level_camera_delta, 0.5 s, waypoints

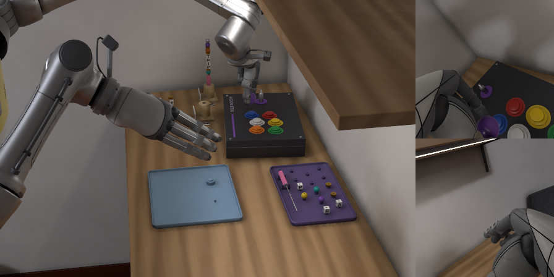R -47 557 1083, 56 66 50, 68 -2 -74, 104, tips 9 -10 133, 25 112 135, 7 113 135, -11 113 131. L 97 788 1726, 0 100 -1, -29 -1 -96, 17, tips 15 -27 134, 17 -73 135, 7 -49 68, -11 -46 60. Base. Camera 1680, -1 47 88, 100 2 0

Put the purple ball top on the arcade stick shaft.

R500500500 L518495556501458500485t500488497i502512497m500501501r500500500 B500500500
